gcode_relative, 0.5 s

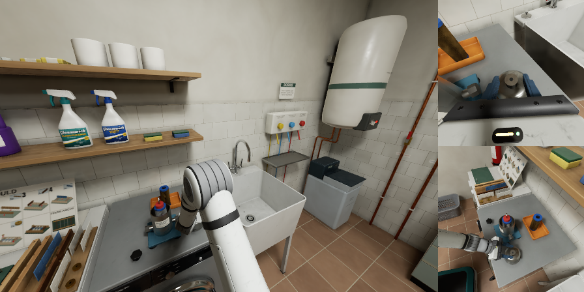R 676 107 88, 80 -18 -57, -22 -98 0, 51. Camera 15 127 721, 91 -23 -33, -25 -97 0

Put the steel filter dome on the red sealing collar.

G91 G1 X11.0 Y-2.6 Z-13.8
